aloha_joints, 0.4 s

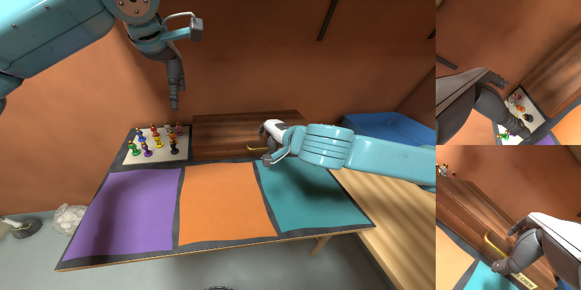R joints 83 53 -73 136 -151 85 -105, 523 -172 106, 35 2 -94, 94 6 35, 46, tips 15 6 124, 15 91 125, 6 44 74. L joints 117 24 -74 94 71 -98 66, 561 82 260, 0 0 -100, -100 0 0, 96, tips 15 12 123, 21 -106 124, 4 -106 125. Torso joints 227. Base. Head -3 43. Camera 184 -4 426, 73 -4 -68, -5 -100 0
[2.037, 0.422, -1.283, 1.646, 1.234, -1.715, 1.149, 1.00, 0.015, 0.012, 0.123, 0.021, -0.106, 0.124, 0.004, -0.106, 0.125, 1.451, 0.921, -1.266, 2.372, -2.639, 1.484, -1.834, 0.48, 0.015, 0.006, 0.124, 0.015, 0.091, 0.125, 0.006, 0.044, 0.074, 0.227, 0.000, 0.000, 0.000, -0.051, 0.750]

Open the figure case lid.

[2.037, 0.421, -1.283, 1.645, 1.233, -1.715, 1.149, 1.00, 0.015, 0.012, 0.123, 0.021, -0.106, 0.124, 0.004, -0.106, 0.125, 1.450, 0.921, -1.266, 2.371, -2.640, 1.482, -1.834, 0.21, 0.015, 0.023, 0.124, 0.015, 0.072, 0.125, 0.006, 0.044, 0.074, 0.227, 0.000, 0.000, 0.000, -0.051, 0.747]
